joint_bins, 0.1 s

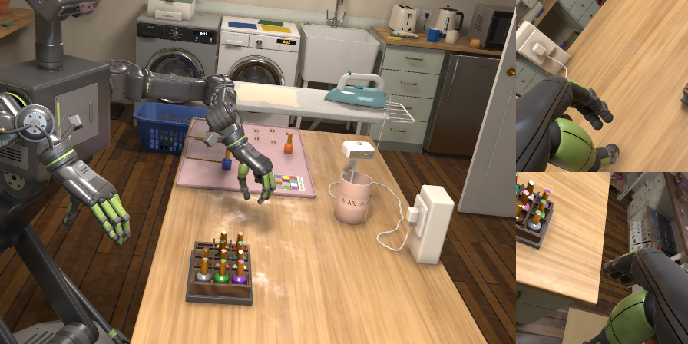R joints 138 86 -118 131 83 -73 39, 387 -313 1058, 1 0 -100, 99 15 1, 96, tips 15 -12 123, 21 106 124, 4 106 125, -13 107 122, -28 104 102. L joints 82 44 -82 111 47 -80 70, 533 152 966, 7 1 -100, -100 -1 -7, 25, tips 15 -27 124, 24 -67 126, 6 -67 126, -10 -40 65, -22 -39 60. Torso joints 402. Base. Camera 969 -1081 1626, -30 86 -41, 92 38 11

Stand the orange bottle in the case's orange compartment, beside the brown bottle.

129 128 129 127 129 127 128 255 128 128 128 128 128 128 128 128 128 128 128 128 128 128 128 129 141 128 133 130 131 126 66 128 128 128 128 128 128 128 128 128 128 128 129 128 128 128 126 128 128 128
